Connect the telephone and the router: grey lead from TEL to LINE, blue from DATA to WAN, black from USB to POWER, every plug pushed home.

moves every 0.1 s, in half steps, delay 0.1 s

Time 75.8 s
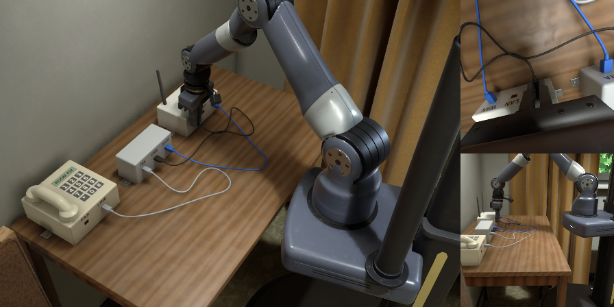C544 R478758550495600504447501415011e521636507

hold
R504496496499500499515
hold
hold
hold
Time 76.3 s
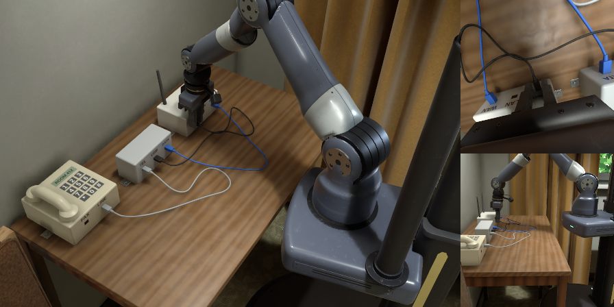C544 R479757550496600503447500415025e521636507

hold
hold
R504490499
R511474495
R522452488
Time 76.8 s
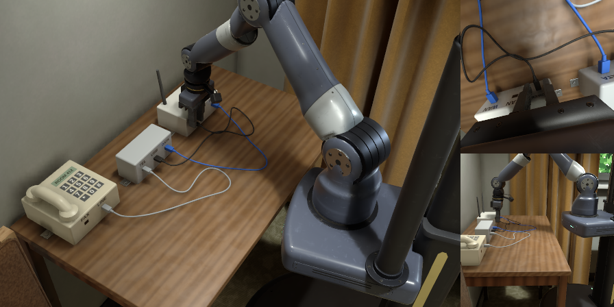C544 R479756549496600503447500415026e521635506

R533432480
R542422474
R547420469
R546430470
